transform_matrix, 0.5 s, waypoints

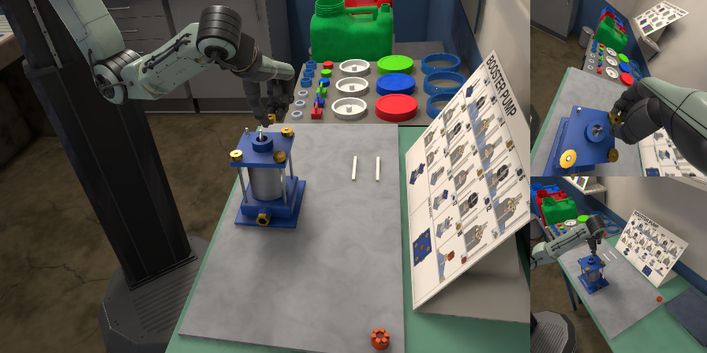R 428 308 1061, 1 0 -100, -41 91 0, 16, tips 19 39 148, 31 75 150, 8 72 149, -14 52 67. Base. Camera 1186 -53 1548, -73 31 -61, 48 87 -13
matrix: -0.912 -0.410 0.008 0.428 -0.410 0.912 0.001 0.308 -0.007 -0.002 -1.000 1.061; gripper: 0.016; thumb: 0.019 0.039 0.148; index: 0.031 0.075 0.150; middle: 0.008 0.072 0.149; ring: -0.014 0.052 0.067
base: 0.000 0.000 0.000

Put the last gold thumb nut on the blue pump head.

matrix: -0.957 -0.291 -0.003 0.356 -0.291 0.957 -0.002 0.277 0.003 -0.001 -1.000 1.043; gripper: 0.001; thumb: 0.023 0.062 0.140; index: 0.029 0.060 0.146; middle: 0.008 0.064 0.145; ring: -0.014 0.051 0.068
